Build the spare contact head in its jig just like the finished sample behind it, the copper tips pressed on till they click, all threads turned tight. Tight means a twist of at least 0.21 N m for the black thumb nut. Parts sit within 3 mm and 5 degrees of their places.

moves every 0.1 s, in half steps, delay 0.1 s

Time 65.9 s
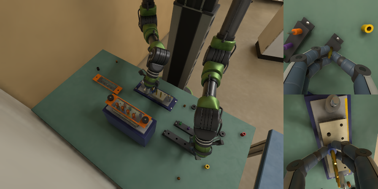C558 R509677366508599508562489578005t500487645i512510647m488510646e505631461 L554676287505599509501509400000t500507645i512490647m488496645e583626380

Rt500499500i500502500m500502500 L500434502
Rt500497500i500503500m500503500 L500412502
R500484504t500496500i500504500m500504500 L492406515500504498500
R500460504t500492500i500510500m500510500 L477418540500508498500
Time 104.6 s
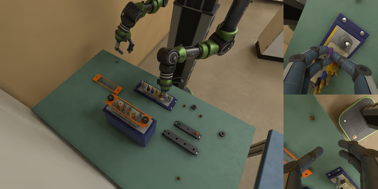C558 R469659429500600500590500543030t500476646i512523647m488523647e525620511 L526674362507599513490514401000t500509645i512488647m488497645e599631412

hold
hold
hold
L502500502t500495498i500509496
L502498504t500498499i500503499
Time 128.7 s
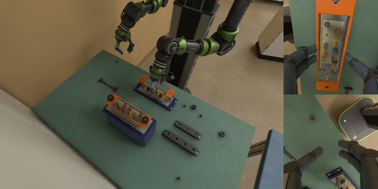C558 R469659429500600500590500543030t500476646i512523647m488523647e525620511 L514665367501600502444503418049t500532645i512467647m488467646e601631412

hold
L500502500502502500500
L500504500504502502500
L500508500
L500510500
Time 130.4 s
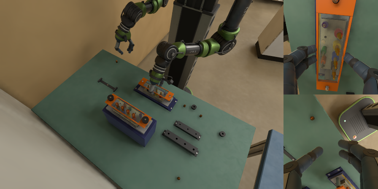C558 R469659429500600500590500543030t500476646i512523647m488523647e525620511 L514672367501600504443504418049t500532645i512467647m488467646e602631412

hold
hold
hold
hold
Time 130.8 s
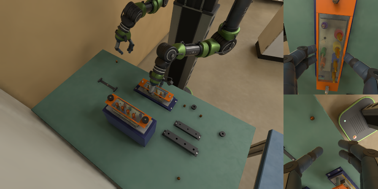C558 R469659429500600500590500543030t500476646i512523647m488523647e525620511 L514674367501600504443504418049t500532645i512467647m488467646e602631412

L500498502t500493499i500507499m500507499
Lt500500501i500501500m500501500
Lt500501500i500498500m500498500
L502494500t500502500i500497500m500497500
L504474500500498500500t500503499i500496500m500496500
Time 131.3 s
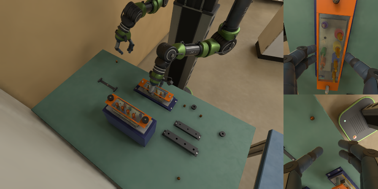C558 R469659429500600500590500543030t500476646i512523647m488523647e525620511 L514673367501600504443504418052t500535646i512465647m488465647e602631412

L510452497500496500500t500505500i500496500m500496500
L538444486500486500500
L571454474500474498500
L601478461500462498500
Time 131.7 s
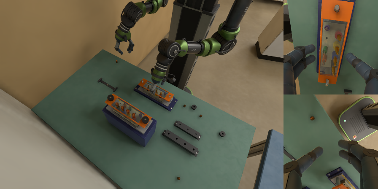C558 R469659429500600500590500543030t500476646i512523647m488523647e525620511 L517667366500600504447503416061t500539645i512461647m488461647e602631412

L618502455500456498500
L628520452498454498500
L630530453498454498500
L630534453498454498500
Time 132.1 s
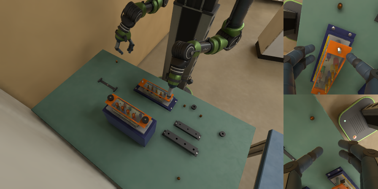C558 R469659429500600500590500543030t500476646i512523647m488523647e525620511 L539667357500600504472504404062t500540645i512461647m488461647e612629422

L628538452498454498500
L626544452498454498500
L620550455498456498500
L597552463498464498500
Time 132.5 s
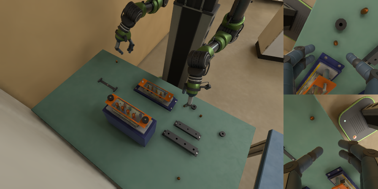C558 R469659429500600500590500543030t500476646i512523647m488523647e525620511 L557673350499600504494504400062t500540645i512461647m488461647e613627430

L569550474498474498500
L538536484
L519520494498492498500
L506508499
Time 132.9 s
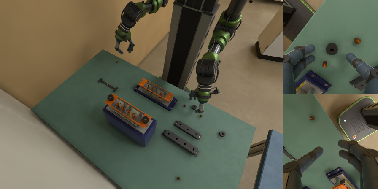C558 R469659429500600500590500543030t500476646i512523647m488523647e525620511 L568680345499600504509504400062t500540645i512461647m488461647e610626435

hold
hold
L500500500
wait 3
L500500500
hold
hold
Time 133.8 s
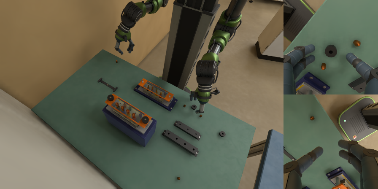C558 R469659429500600500590500543030t500476646i512523647m488523647e525620511 L569681345500600503510503401062t500540645i512461647m488461647e610626436

L498502498t500492500i500508500m500508500
L498504498t500488500i500512500m500512500
L498512498t500496500i500504500m500503500
L500518500t500495499i500504499m500504499
L500522500t500497500i500504500m500504500
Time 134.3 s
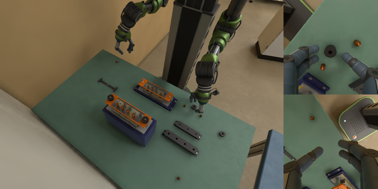C558 R469659429500600500590500543030t500476646i512523647m488523647e525620511 L568682345500600503510503401046t500532646i512469647m488468647e610627435

L500522502t500495499i500504499m500504499
L500516502t500491498i500508499m500507499
L500508500t500499500i500501500m500501500
Lt500495499i500504499m500504499
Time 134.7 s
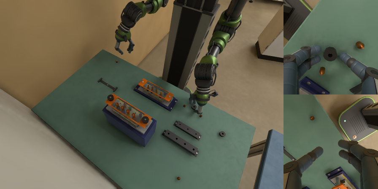C558 R469659429500600500590500543030t500476646i512523647m488523647e525620511 L568686345500600503510503401033t500525644i512475646m488474646e610627435

Lt500503502i500499501m500499501
Lt500503501
Li500498501
Lt500495500i500505500m500504500
L502500502498502500500t500495500m500505500
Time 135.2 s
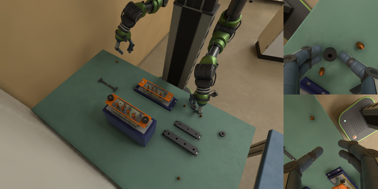C558 R469659429500600500590500543030t500476646i512523647m488523647e525620511 L568686345500600503510503401036t500527645i512474647m488473647e610627435

L502502502t500495500i500505500m500505500
Lt500495500i500505500m500505500
Lt500495500i500505500m500505500
L500500500t500495500i500505500m500505500
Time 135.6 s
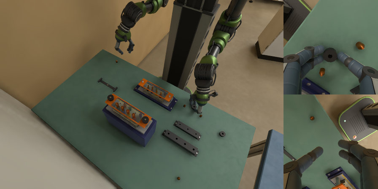C558 R469659429500600500590500543030t500476646i512523647m488523647e525620511 L569686345500600503509503400023t500520645i512480647m488480646e610626436

Lt500501500i500501500m500502500
Lt500496499i500503499m500503499
L498486502t500492497i500506498m500505498
L496462502500502500500t500488495i500508497m500508497
L479438512500508500500t500489496i500508497
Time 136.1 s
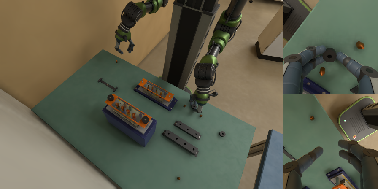C558 R469659429500600500590500543030t500476646i512523647m488523647e525620511 L568684345500600502509502400019t500518645i512482647m488481646e611626436

L451420525500516500500i500509497m500509497
L421420537502522500500
L400428547502528500500
L387440553502530500500
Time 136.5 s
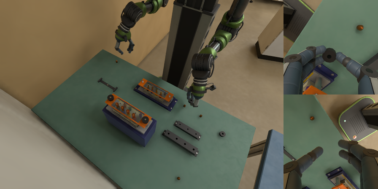C558 R469659429500600500590500543030t500476646i512523647m488523647e525620511 L560673349500600502500502400019t500518645i512482647m488481646e613627433

L381450557502532500500
L377456558502532502500
L376458560502534502500
L376458562502534502500
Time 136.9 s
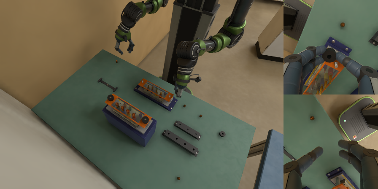C558 R469659429500600500590500543030t500476646i512523647m488523647e525620511 L540664358501600502482502402019t500518645i512482646m488481646e613629422

L376458560502534500500
L376460560502532500500
L374460560502532500500
L374464560502532500500
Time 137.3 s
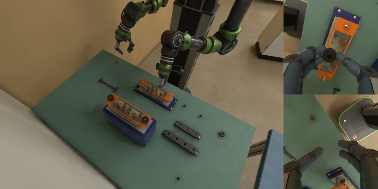C558 R469659429500600500590500543030t500476646i512523647m488523647e525620511 L520658368502600502464503407019t500518645i512482646m488481646e603631413

L376470560500534502500
L391486554500530502500
L417508543502524502500
L446520528502516502500
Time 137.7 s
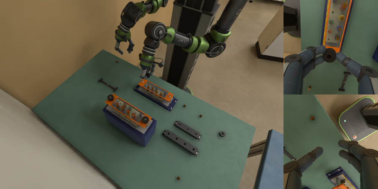C558 R469659429500600500590500543030t500476646i512523647m488523647e525620511 L500654378502600502448502415019t500518645i512482646m488481646e588631408

hold
L491508505
L498502502
hold
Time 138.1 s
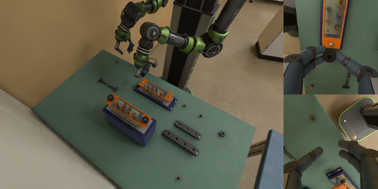C558 R469659429500600500590500543030t500476646i512523647m488523647e525620511 L495657380502600502443503418019t500518645i512482646m488481646e584631407

hold
L502510498
L502520496
L504530496
L504532496
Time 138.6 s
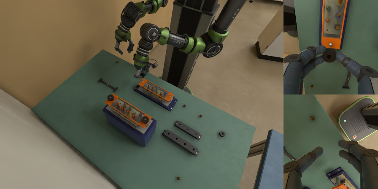C558 R469659429500600500590500543030t500476646i512523647m488523647e525620511 L495658380501600502443503418019t500518645i512482646m488481646e585631407

L502536498
L502536500
L502530500
L502522500
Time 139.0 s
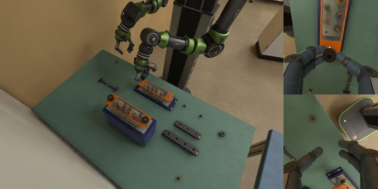C558 R469659429500600500590500543030t500476646i512523647m488523647e525620511 L495664379501600502443503418019t500518645i512482646m488481646e586631408

L502512500
hold
hold
hold
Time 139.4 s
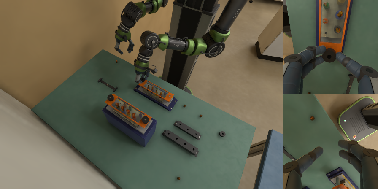C558 R469659429500600500590500543030t500476646i512523647m488523647e525620511 L495667379501600502443503418019t500518645i512482646m488481646e587631408

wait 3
L502498502
hold
hold
L502506502
L502514502
hold
L502508500
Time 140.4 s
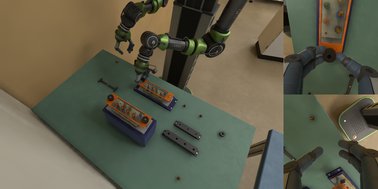C558 R469659429500600500590500543030t500476646i512523647m488523647e525620511 L496668380501600502443503418019t500518645i512483646m488481646e588631408

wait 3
Lt500495499i500504499m500505499
L502498500t500499500i500500501m500500501
Lt500501500i500498500m500498500
L502494500t500503500i500497500m500497500
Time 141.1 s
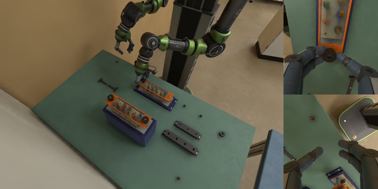C558 R469659429500600500590500543030t500476646i512523647m488523647e525620511 L496669380501600502443503418021t500519645i512482647m488480647e588631408

L506476499500498500500t500504499i500496499m500496499
L515456492500496500500t500507500i500493500m500494500
L541448473500488500500
L570454452500482500500
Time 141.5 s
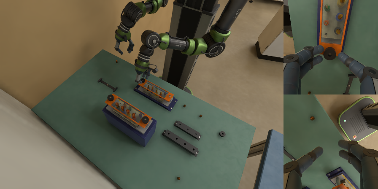C558 R469659429500600500590500543030t500476646i512523647m488523647e525620511 L497664379501600502444503417031t500524645i512477647m488476647e588631408

L596472437500478498500t500502500
L607490428500474498500
L613504424500474498500i500499500
L614512422500474500500
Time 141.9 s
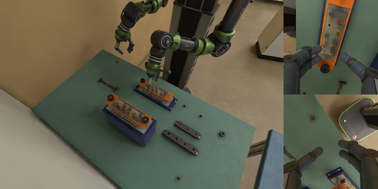C558 R469659429500600500590500543030t500476646i512523647m488523647e525620511 L512660368501600503455503411036t500527645i512474647m488474647e595631409

L611516424498474500500
L611516424498474500500
L611518424498472498500
L612518422498472498500
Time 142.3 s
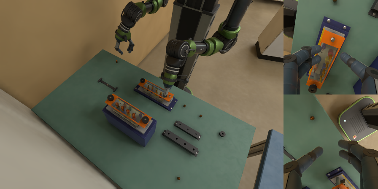C558 R469659429500600500590500543030t500476646i512523647m488523647e525620511 L530663355500600504469503405037t500527645i512474647m488474647e604631414

L612518422498472498500
L612518422498474500500
L613518424498474500500
L613518424498474498500
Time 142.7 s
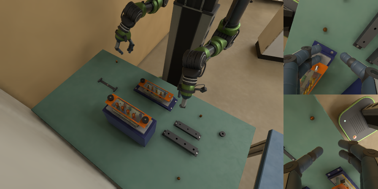C558 R469659429500600500590500543030t500476646i512523647m488523647e525620511 L548666342500600504485504401037t500527645i512474647m488474647e605630420

L612518422498474498500
L612518422498474498500
L612518420498472498500
L612518420498472498500
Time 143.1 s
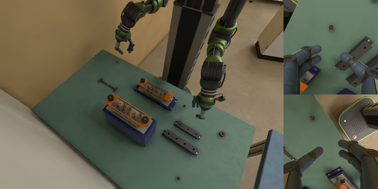C558 R469659429500600500590500543030t500476646i512523647m488523647e525620511 L567669329499600504500504400037t500527645i512474647m488474647e601630422

L612518422498472498500
L612520422498474498500
L609530424498474498500
L603538429500476498500
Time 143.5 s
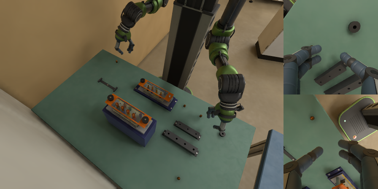C558 R469659429500600500590500543030t500476646i512523647m488523647e525620511 L587673315499600504517504402037t500527645i512474647m488474647e596631414

L579546445498480498500
L553548462498486500500
L529536479
hold
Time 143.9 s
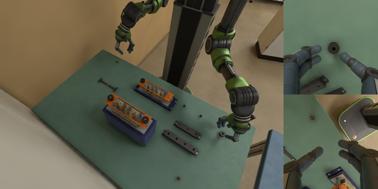C558 R469659429500600500590500543030t500476646i512523647m488523647e525620511 L597679307499600503526504403037t500527645i512474647m488474647e595631409

L504506498
hold
hold
hold
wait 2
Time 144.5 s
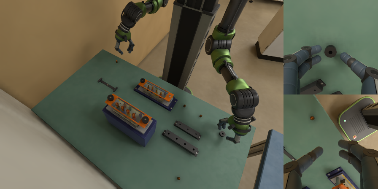C558 R469659429500600500590500543030t500476646i512523647m488523647e525620511 L598681306499600503527503404037t500527645i512474647m488474647e595631408

L498498502
hold
hold
L500500502
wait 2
L500510500
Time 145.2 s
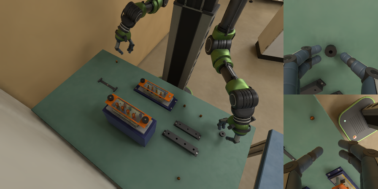C558 R469659429500600500590500543030t500476646i512523647m488523647e525620511 L598681307499600503527503404037t500527645i512474647m488474647e595631408

L498520500
L498524500500500498500
L500522500
L500516502
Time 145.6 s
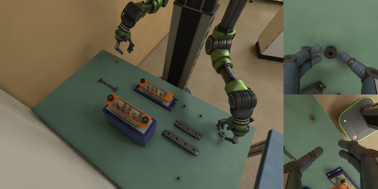C558 R469659429500600500590500543030t500476646i512523647m488523647e525620511 L598684306499600503527503404037t500527645i512474647m488474647e595631408

hold
hold
hold
hold
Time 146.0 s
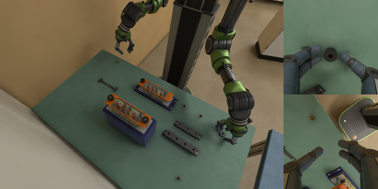C558 R469659429500600500590500543030t500476646i512523647m488523647e525620511 L598686306500600503527503404037t500527645i512474647m488474647e595631408

R510482487500494500500t500496500i500504500m500503500 Lt500496500i500505500m500505500
R520466468500486500500 L502500500500498502500
R536464434500472498500 Lt500496500i500505500m500505500
R551476405502462498500 L500500500t500496500i500505500m500505500
R563494387502456498500 Lt500496500i500505500m500505500
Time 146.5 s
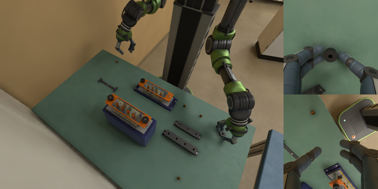C558 R472655424500600500587500549036t500473646i512526647m488526647e520622509 L598686306499600503527503404029t500524645i512478647m488478647e595631408

R569506377502454498500 Lt500496500i500505500m500505500
R571512375500452496500 Lt500496500i500505500m500505500
R573516376500452496500 L500496502t500501500i500501500m500505500
R573522377500452496500 L498476504500502500500t500498499i500503499m500502499
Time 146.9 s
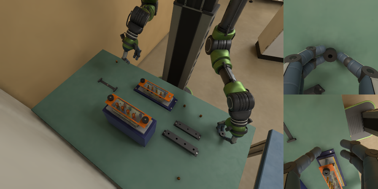C558 R483655402501600502569498572037t500472646i512527647m488526647e506629492 L598686306499600503527503404021t500520646i512482647m488483647e595631408

R568530383500454498500 L491452509500506500500t500493498i500506498m500504498
R555536404500462498500 L467432526500514500500t500491497i500506498m500504498
R540540432498472498500 L440426547500522500500
R522530462498482498500 L416430565500528500500t500492497i500507497m500506498
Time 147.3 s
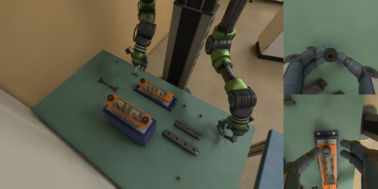C558 R493659385501600503551497586037t500472646i512527647m488526647e504631480 L596680307499600503524503403019t500520645i512483647m488484647e595631409

L403438573500532500500t500491497i500508497m500507497
L396448579500534500500t500490497i500509497m500508497
L394454580502534502500
L392458580502534502500
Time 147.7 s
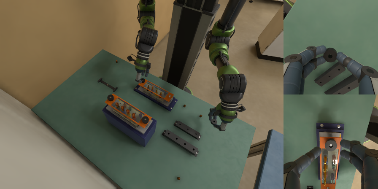C558 R496663380501600503544497590037t500472646i512527647m488526647e504631477 L581670318501600502508502400018t500519645i512483647m488484646e597631417

L392458580502536502500i500509497
L392460580502536502500
L392458580502536502500
L392460582500534502500
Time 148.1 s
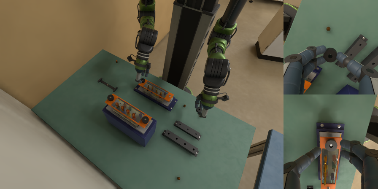C558 R496663380501600503544497590037t500472646i512527647m488526647e504631477 L563663331501600503487503401018t500519645i512483647m488484646e601630422

L392460582500534502500
L392466582502534500500
L394472578502534502500
L410490564502530502500
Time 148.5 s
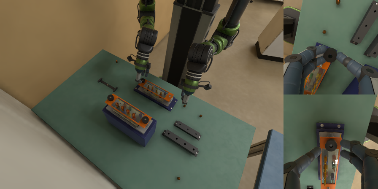C558 R496663380501600503544497590037t500472646i512527647m488526647e504631477 L546656345502600502468502405018t500519645i512483647m488484646e605630420

L432506551502522502500
L460512530502514502500
R502500502 L480508516
hold
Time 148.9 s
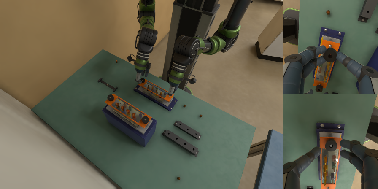C558 R496663380502600503544497590037t500472646i512527647m488526647e504631477 L533656354502600502455503411018t500519645i512483647m488484646e605631417

hold
hold
hold
R500508502 L502510502498500498500
R500518502 L504520502498500496500
